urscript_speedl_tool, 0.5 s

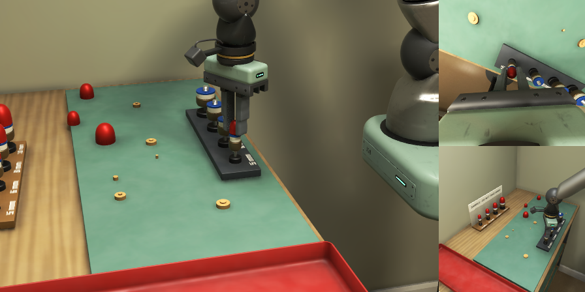R 25 477 1148, 0 100 0, -71 0 71, 20. Camera 1435, 0 41 91, 100 1 0

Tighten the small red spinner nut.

speedl(in_tool([0.000, -0.001, -0.001, 0.00, 0.01, 0.00]), a=5)
rq_move(174)
